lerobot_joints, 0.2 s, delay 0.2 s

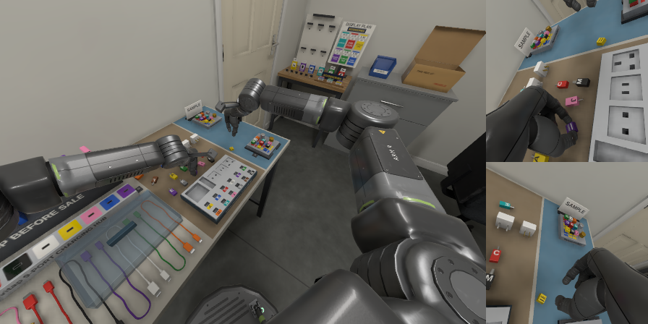R joints 100 50 -94 84 70 -58 38, 637 -289 102, 0 0 -100, 100 5 0, 9, tips 15 29 124, 16 64 126, 7 43 74, -10 40 66, -21 39 59. L joints 98 5 -108 79 61 -52 65, 568 -96 17, 0 0 -100, -91 41 0, 3, tips 15 -34 124, 16 -61 125, 7 -44 66, -10 -42 59, -22 -40 54. Torso joints 219. Base. Head -29 40. Camera 125 -43 506, 59 -36 -72, -47 -88 5
{"right_j1.pos": 99.6, "right_j2.pos": 49.8, "right_j3.pos": -93.7, "right_j4.pos": 84.0, "right_j5.pos": 70.3, "right_j6.pos": -57.8, "right_j7.pos": 37.8, "right_grip.pos": 10, "right_thumb_x.pos": 15.0, "right_thumb_y.pos": 29.5, "right_thumb_z.pos": 124.5, "right_index_x.pos": 15.6, "right_index_y.pos": 64.2, "right_index_z.pos": 125.5, "right_middle_x.pos": 6.5, "right_middle_y.pos": 43.4, "right_middle_z.pos": 74.0, "right_ring_x.pos": -9.8, "right_ring_y.pos": 40.4, "right_ring_z.pos": 65.8, "right_little_x.pos": -21.5, "right_little_y.pos": 39.3, "right_little_z.pos": 59.2, "left_j1.pos": 98.4, "left_j2.pos": 4.9, "left_j3.pos": -107.6, "left_j4.pos": 78.5, "left_j5.pos": 60.8, "left_j6.pos": -52.4, "left_j7.pos": 65.0, "left_grip.pos": 3, "left_thumb_x.pos": 14.9, "left_thumb_y.pos": -34.0, "left_thumb_z.pos": 123.8, "left_index_x.pos": 15.6, "left_index_y.pos": -60.7, "left_index_z.pos": 125.2, "left_middle_x.pos": 6.9, "left_middle_y.pos": -43.8, "left_middle_z.pos": 66.4, "left_ring_x.pos": -9.9, "left_ring_y.pos": -41.7, "left_ring_z.pos": 59.0, "left_little_x.pos": -21.9, "left_little_y.pos": -40.3, "left_little_z.pos": 53.6, "t1.pos": 218.8, "forward.pos": 0.0, "left.pos": 0.0, "turn_left.pos": 0.0, "pan.pos": -28.5, "tilt.pos": 40.1}

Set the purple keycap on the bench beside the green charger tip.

{"right_j1.pos": 97.9, "right_j2.pos": 49.8, "right_j3.pos": -94.0, "right_j4.pos": 84.0, "right_j5.pos": 68.9, "right_j6.pos": -56.3, "right_j7.pos": 38.8, "right_grip.pos": 10, "right_thumb_x.pos": 15.1, "right_thumb_y.pos": 29.3, "right_thumb_z.pos": 124.9, "right_index_x.pos": 15.5, "right_index_y.pos": 64.4, "right_index_z.pos": 125.6, "right_middle_x.pos": 6.4, "right_middle_y.pos": 43.5, "right_middle_z.pos": 74.1, "right_ring_x.pos": -9.9, "right_ring_y.pos": 40.3, "right_ring_z.pos": 65.8, "right_little_x.pos": -21.3, "right_little_y.pos": 39.3, "right_little_z.pos": 59.2, "left_j1.pos": 98.4, "left_j2.pos": 4.9, "left_j3.pos": -107.6, "left_j4.pos": 78.5, "left_j5.pos": 60.8, "left_j6.pos": -52.4, "left_j7.pos": 64.9, "left_grip.pos": 3, "left_thumb_x.pos": 14.7, "left_thumb_y.pos": -32.8, "left_thumb_z.pos": 124.0, "left_index_x.pos": 15.5, "left_index_y.pos": -61.7, "left_index_z.pos": 125.2, "left_middle_x.pos": 6.8, "left_middle_y.pos": -43.7, "left_middle_z.pos": 67.1, "left_ring_x.pos": -10.0, "left_ring_y.pos": -41.0, "left_ring_z.pos": 59.6, "left_little_x.pos": -21.6, "left_little_y.pos": -40.4, "left_little_z.pos": 53.5, "t1.pos": 218.8, "forward.pos": 0.0, "left.pos": 0.0, "turn_left.pos": 0.0, "pan.pos": -28.5, "tilt.pos": 40.1}
